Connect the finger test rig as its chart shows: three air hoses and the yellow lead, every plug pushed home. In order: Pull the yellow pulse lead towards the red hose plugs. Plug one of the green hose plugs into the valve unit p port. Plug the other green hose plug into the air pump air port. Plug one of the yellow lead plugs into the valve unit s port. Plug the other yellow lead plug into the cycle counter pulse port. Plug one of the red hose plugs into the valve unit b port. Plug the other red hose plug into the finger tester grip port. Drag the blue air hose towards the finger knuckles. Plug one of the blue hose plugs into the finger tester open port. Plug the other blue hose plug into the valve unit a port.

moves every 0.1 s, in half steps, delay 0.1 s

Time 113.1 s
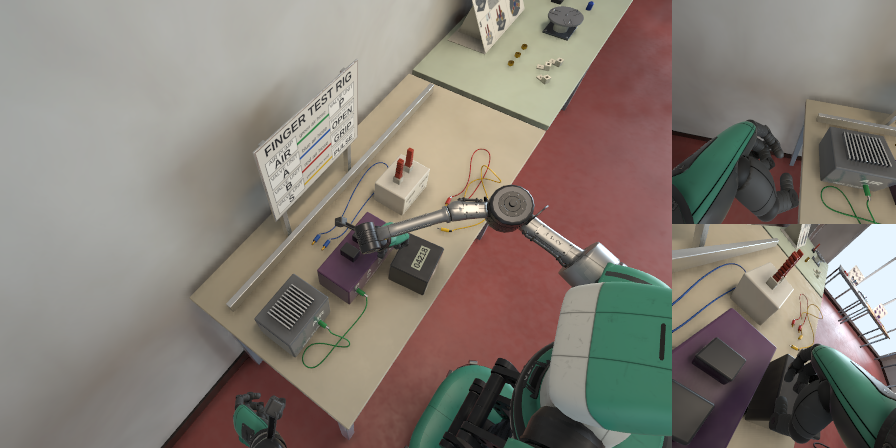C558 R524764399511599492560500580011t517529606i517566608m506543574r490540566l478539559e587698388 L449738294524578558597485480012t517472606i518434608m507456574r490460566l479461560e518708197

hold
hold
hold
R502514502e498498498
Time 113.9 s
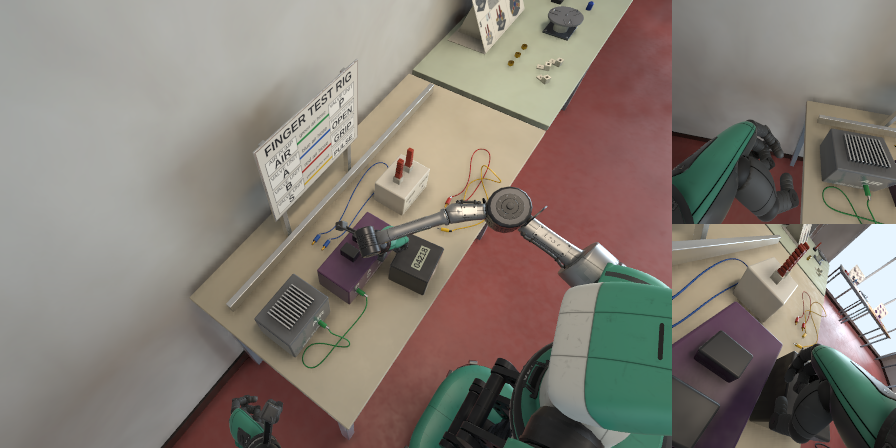C558 R525771399511599491560500580011t517529606i517566608m506543574r490540566l478539559e586700388 L448737294524578558597485480012t517472606i518434608m507456574r490460566l479461560e518708197

R500530502
R502522500
R500518500
R500518500
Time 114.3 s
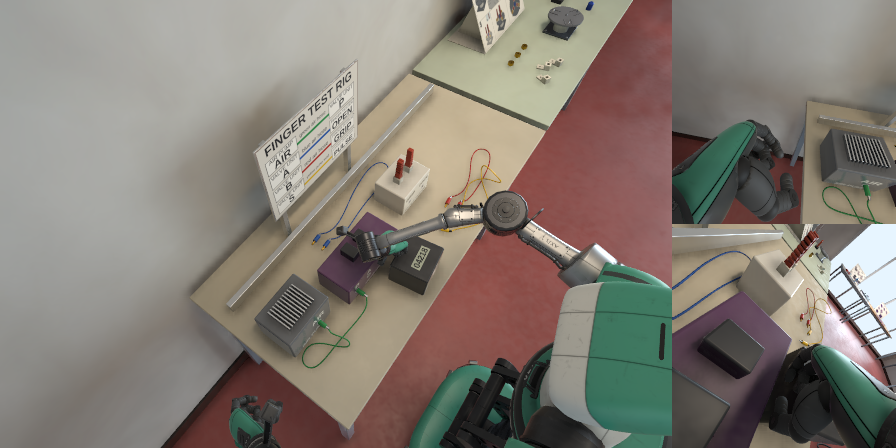C558 R525777399511599492560500580011t517529606i517566608m506543574r490540566l478539559e585702387 L448738294524578558597485480012t517472606i518434608m507456574r490460566l479461560e518708197

R500518500
hold
hold
hold
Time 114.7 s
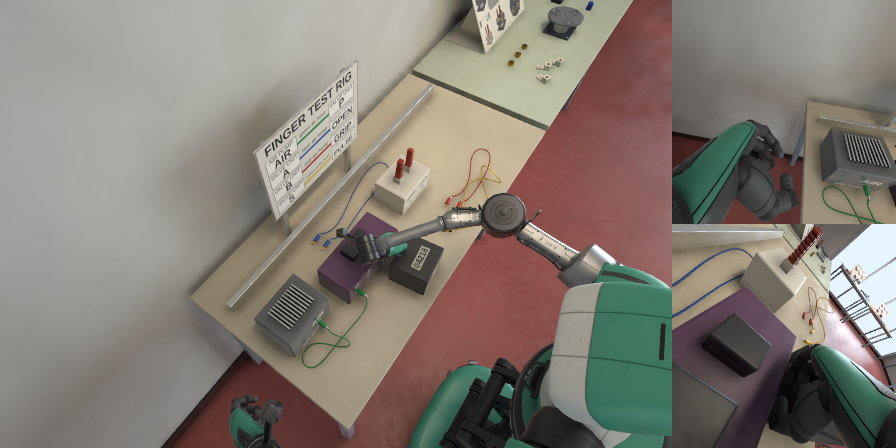C558 R525779400511599492560500580011t517529606i517566608m506543574r490540566l478539559e585704387 L448738294524578558597485480012t517472606i518434608m507456574r490460566l479461560e518708197

R498506500
R495508503500498500500
R491504506
R489500506
R489502506
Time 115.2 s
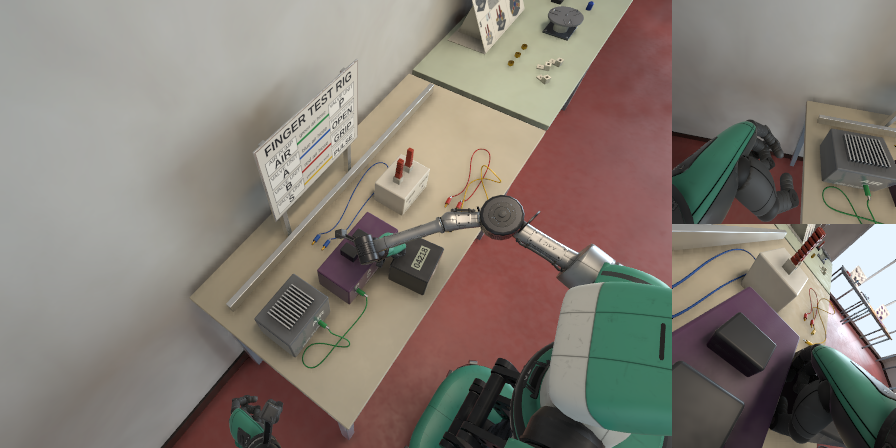C558 R523779400512599492559500581011t517529606i517566608m506543574r490540566l478539559e583705386 L448737294524578558597485480012t517472606i518434608m507456574r490460566l479461560e518708197

R489500506
R490500508
R486502511t500499500i500499500
R483502514t500502499i501496499m500500499r500500499l501500499
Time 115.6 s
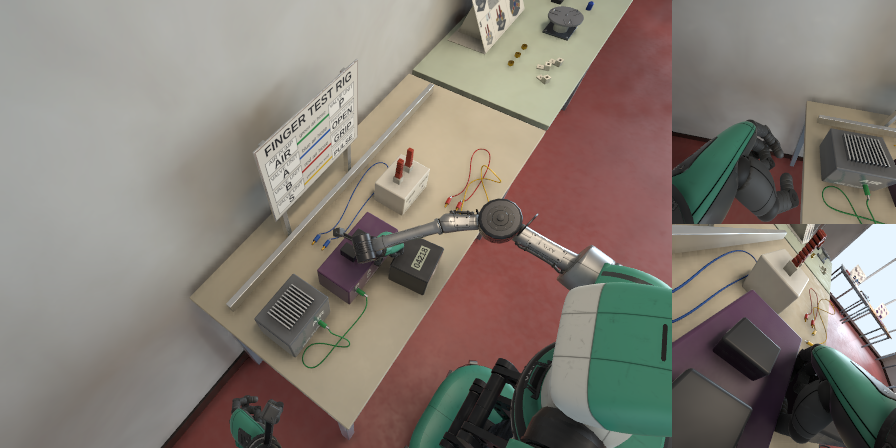C558 R523779401511599492560500580011t517529606i517566608m506543574r490540566l478539559e582705385 L449737293524578558597486480012t517472606i518434608m507456574r490460566l479461560e518708197

R481502516t501506498i501492497m500500497r500500497l501500497
R479500515t502507497
R477500515t502504499i501494498m500500497r500500497
R479502517t503501500i501498499m500500497r500500497l501500498
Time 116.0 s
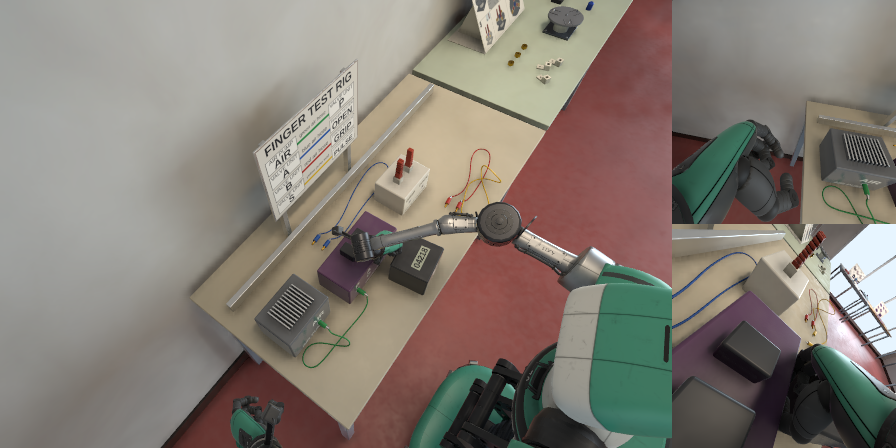C558 R521779402511599493560499580005t515533605i518563607m506543572r490540563l479539557e580707382 L449737293524578558597486480012t517472606i518434608m507456574r490460566l479461560e518708197

R478502519t503498501i500499499m500500497l500500498
R477502517m500500497r500500497l500500498
R477502517t504496501i500499500r500501498l500501499
R477502517i500499500r499501499l500501500
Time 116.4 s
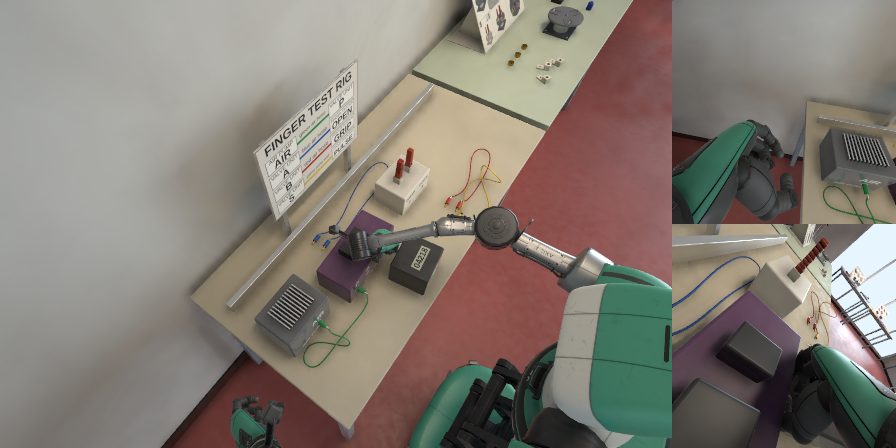C558 R519779404511599493560499580005t513534605i518565607m506543568r490540560l479539554e579708381 L449737293524578558597486480012t517472606i518434608m507456574r490460566l479461560e518708197

R475502516m500500501r499501501
R475502516m500500502r500500502l500500502
R477504515m500500503r500500502
R477504515t506496502i500499500r500500502l500499502
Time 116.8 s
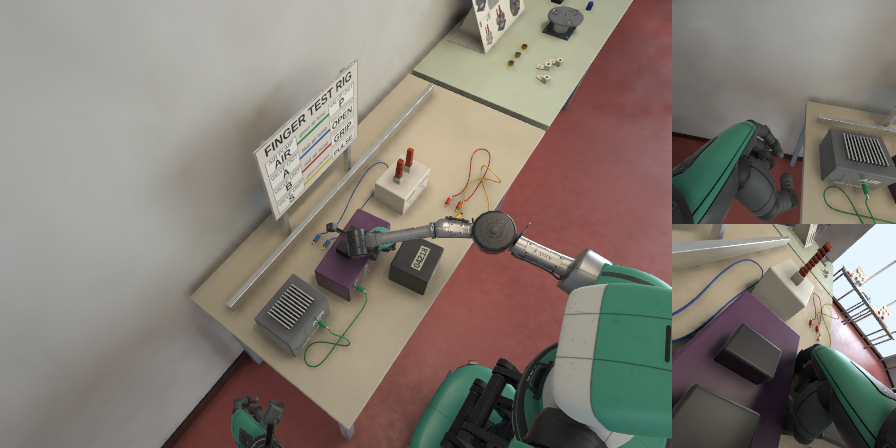C558 R517779406510599493559500580006t512533605i517565608m506543569r490541561l479540555e577709378 L449737293524578558597486480012t517472606i518434608m507456574r490460566l479461560e518708197

R476504513m500500502r500500502
R474506514l501500501
R476506513m500500501l501500501
R480508513m500500501r500500501
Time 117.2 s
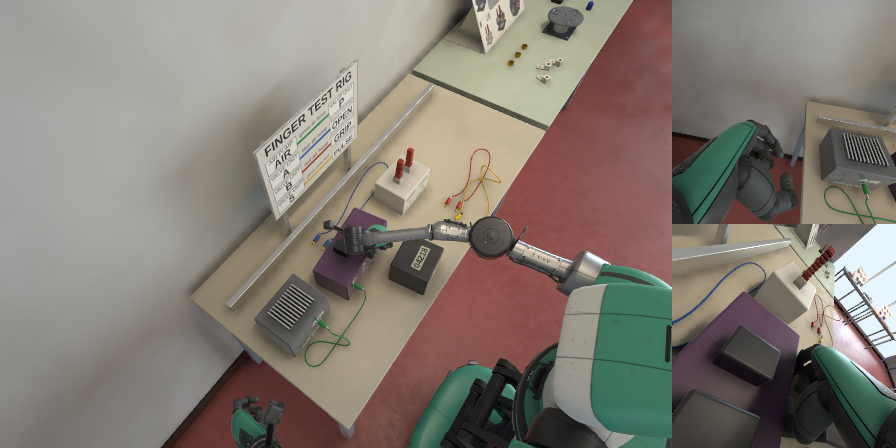C558 R515779407510599492559500581006t510533605i517565608m506543571r490541563l479540557e575711375 L450737293524578558597486480012t517472606i518434608m507456574r490460566l479461560e518708197

Ri500499500
Rm500500501
R491506504
Rl500500501
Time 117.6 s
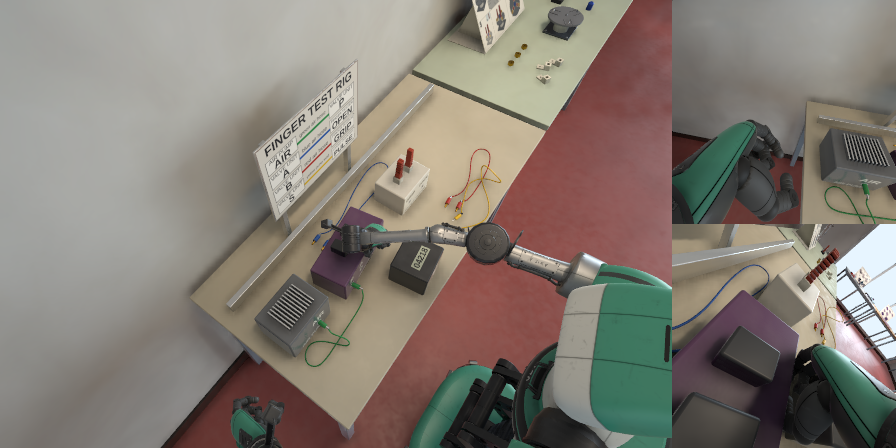C558 R513780408510599492558501581006t511533605i517565608m506543572r490541564l479539558e574712373 L449737293524578558597486480012t517472606i518434608m507456574r490460566l479461560e518708197

Rt506497501
R502502498500502498500t506496501i500501500m500500501r500500501
R510502492500500500500t506495501i500502500l500500501
R517494486t506494502m500500502r500500502
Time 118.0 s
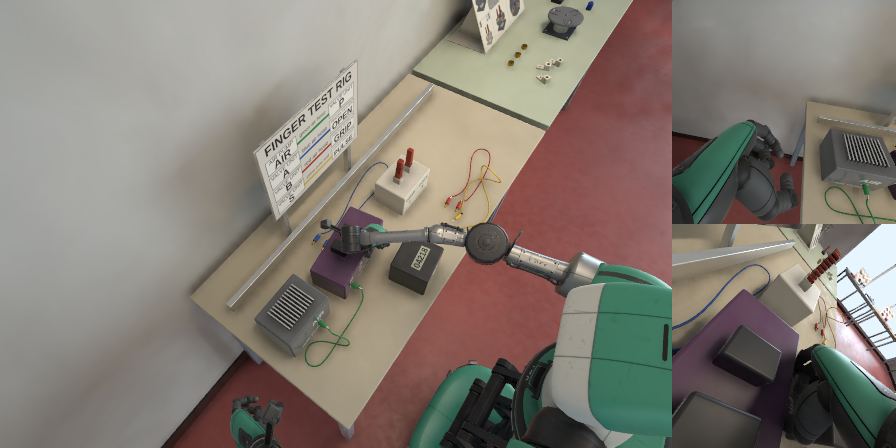C558 R513780408509599492558501582008t512532605i517565608m506543573r490541565l479539559e576710377 L449737293524578558597485480012t517472606i518434608m507456574r490460566l479461560e518708197

R521484483t504495501i500502500
R518478488499510504500
R515478493500520510500
R514478497500536516500
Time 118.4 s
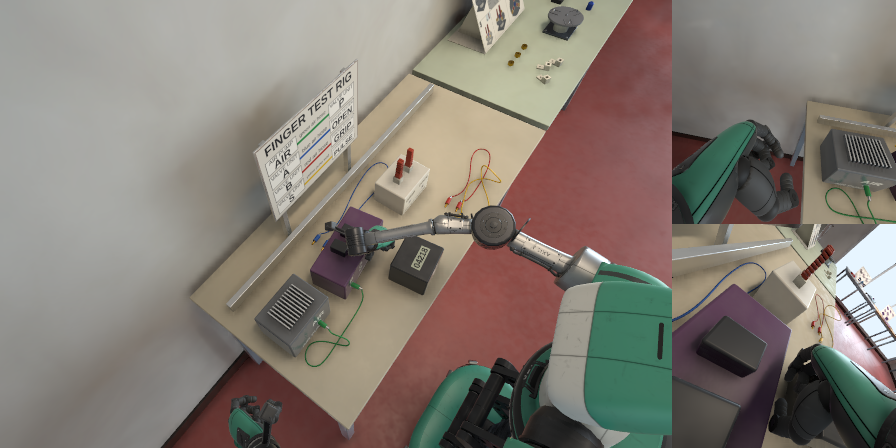C558 R517777405507599492561502579014t517526607i517568608m506543574r490541566l479539559e581705383 L448737294524578558597485480012t517472606i518434608m507456574r490460566l479461560e518708197

R516476497499548523500
R516476499500556527500
R518478496500562527500
R518480496497566525500
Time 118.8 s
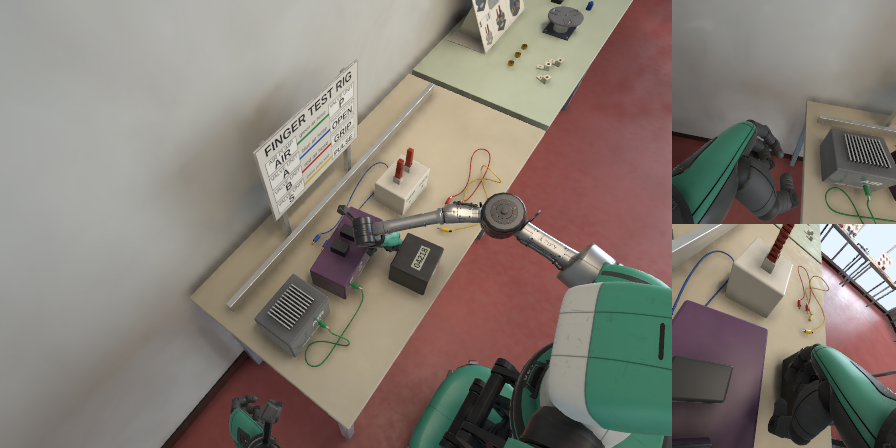C558 R519773404487599494583514554015t517526607i517568608m506543574r490541566l479539559e587703389 L448738294524578558597485480012t517472606i518434608m507456574r490460566l479461560e518708197

R516484497497568523500
R514488497496568519500
R514490497496568517500
R514490499495570515500
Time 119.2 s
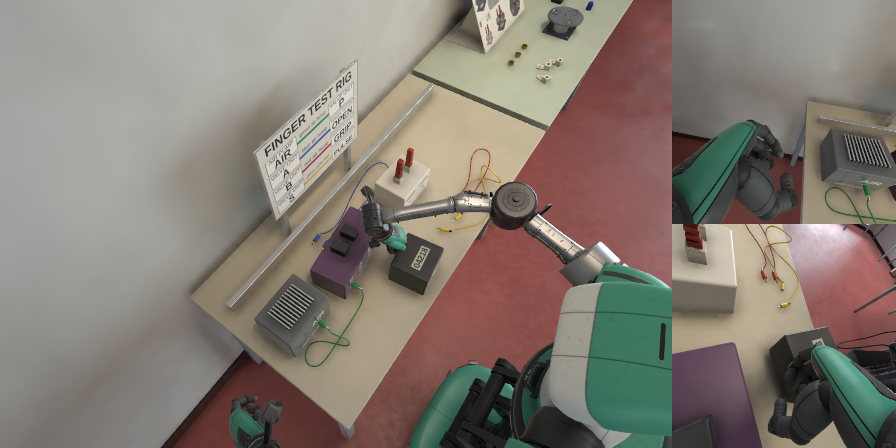C558 R521769404471596503595528509015t517526607i517568608m506543574r490541566l479539559e593702394 L448737294524578558597485480012t517472606i518434608m507456574r490460566l479461560e518708197

R514490499495570513500
R512492499494570510500
R510492498493570506500
R508494498491570504500 L500500500
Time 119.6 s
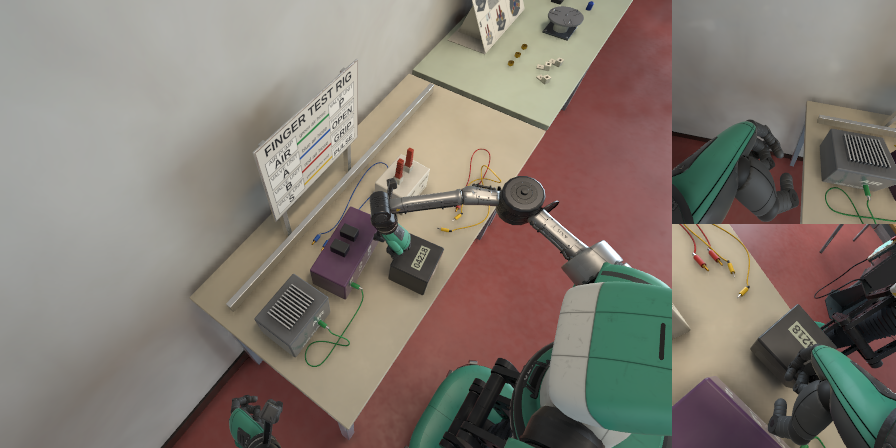C558 R524767404468593517585536462015t517526607i517568608m506543574r490541566l479539559e598703398 L448737294524578558597485480012t517472606i518434608m507456574r490460566l479461560e518708197

R508494500488570503500
R509496502488570501500
R508494500487570499500
R508494500485570497500
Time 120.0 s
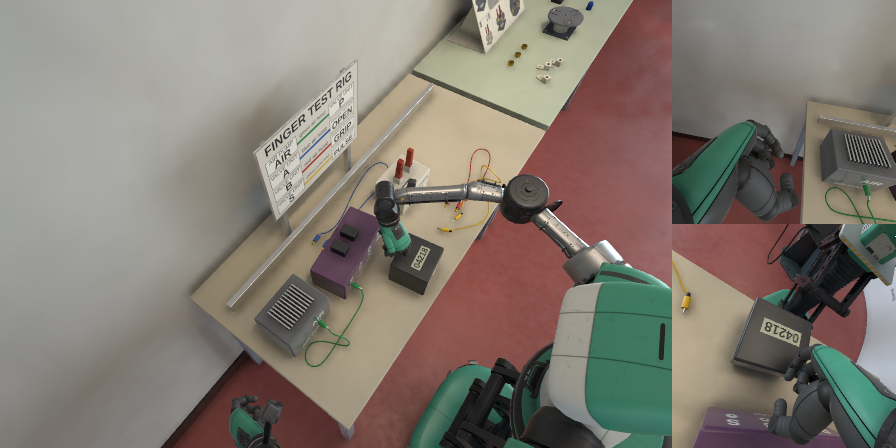C558 R526766404478595524555532423015t517526607i517568608m506543574r490541566l479539559e601705400 L448738294524578558597485480012t517472606i518434608m507456574r490460566l479461560e518708197

R507494503483568496500
R505496505482568492500
R503496503479566488500
R503494503477566487500
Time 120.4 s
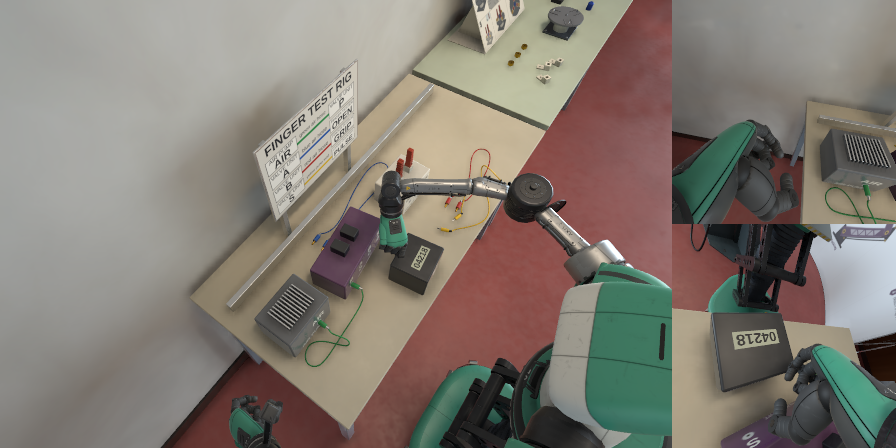C558 R528766405494598520512520403015t517526607i517568608m506543574r490541566l479539559e604707401 L448738294524578558597485480012t517472606i518434608m507456574r490460566l479461560e518708197

R505494505477564487500
R506496507477560487500
R504494507477554487500
R501496506481544488500
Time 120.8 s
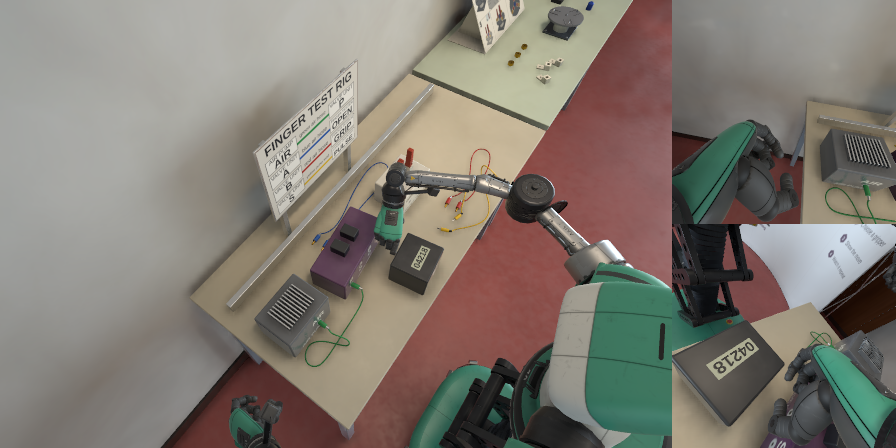C558 R529765405510599502469505405015t517526607i517568608m506543574r490541566l479539559e606709403 L448738294524578558597485480012t517472606i518434608m507456574r490460566l479461560e518708197

R500496502485530489500
R500498500492516493500
hold
hold
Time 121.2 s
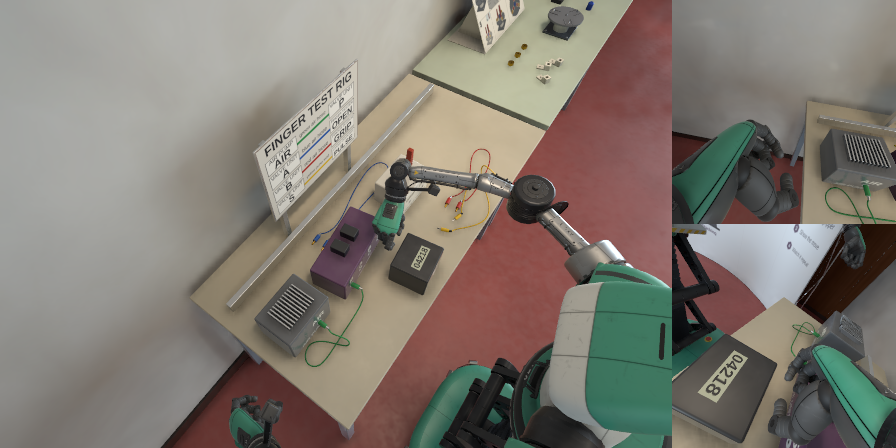C558 R529764405516598491452500412015t517526607i517568608m506543574r490541566l479539559e607710403 L448738294524578558597485480012t517472606i518434608m507456574r490460566l479461560e518708197

R498516498500500502500
R496536499
R495548497
R497548497
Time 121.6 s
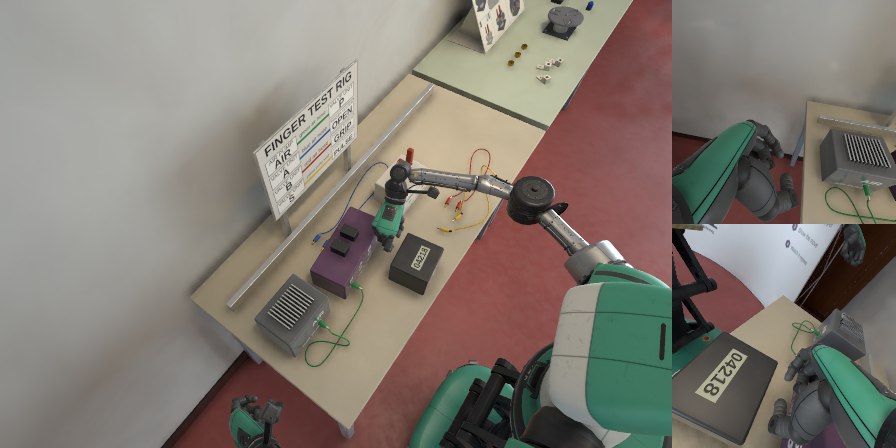C558 R529769405515598491452500412015t517526607i517568608m506543574r490541566l479539559e606713402 L448738294524578558597485480012t517472606i518434608m507456574r490460566l479461560e518708197

R498538498
R500528500
R500522500
R500522500
